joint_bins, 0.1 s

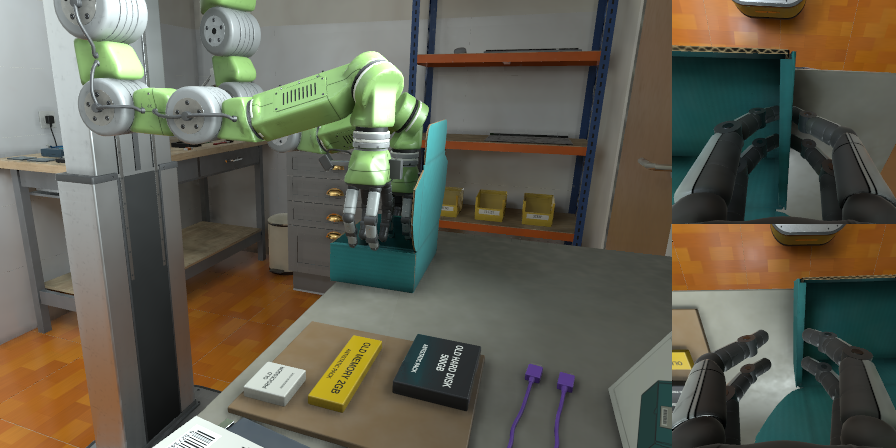R joints -7 4 70 33 51 -137 -33, 567 -142 950, 0 0 -100, -1 100 0, 36, tips 19 -24 146, 18 28 148, -18 28 148, -18 -24 147. L joints -10 8 48 50 50 -134 -29, 562 109 889, 0 0 -100, -2 100 0, 3, tips 18 10 146, 18 -9 146, -18 -9 146, -18 10 146. Torso joints 740. Base. Camera 806 -889 1189, -36 90 -27, 93 37 1

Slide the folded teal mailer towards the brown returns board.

128 129 127 127 128 128 128 66 128 128 128 128 128 128 128 128 128 128 128 128 128 129 127 127 128 128 128 0 128 128 128 128 128 128 128 128 128 128 128 128 128 128 128 128
